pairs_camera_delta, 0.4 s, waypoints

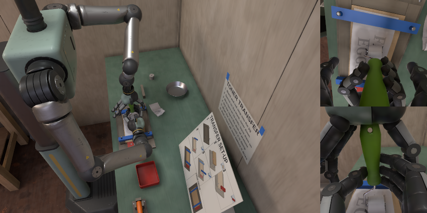R -158 18 1312, -27 -74 61, 96 -23 15, 15, tips 0 -17 144, 23 17 146, 0 16 146, -23 16 146. L -161 23 1322, 2 68 73, 95 -24 20, 120, tips 0 69 145, 23 -102 129, 0 -68 146, -23 -103 129. Base. Camera 1108, -2 -67 -74

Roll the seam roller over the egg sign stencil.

R: position x=-10 y=-20 z=+22 rotation rx=+0.0 ry=+4.0 rz=+4.9 grip=-14 thumb thumb_x=+0 thumb_y=+26 thumb_z=-13 index index_x=+0 index_y=-18 index_z=-8 middle middle_x=+0 middle_y=-12 middle_z=-4 ring ring_x=+0 ring_y=-17 ring_z=-7 | L: position x=-10 y=-18 z=+27 rotation rx=+0.7 ry=+3.8 rz=+4.6 grip=+1 thumb thumb_x=+0 thumb_y=+0 thumb_z=+1 index index_x=+0 index_y=+1 index_z=+0 middle middle_x=+0 middle_y=+0 middle_z=+0 ring ring_x=+0 ring_y=+0 ring_z=+0 | base forward=+0 left=+0 turn_left=+0.0
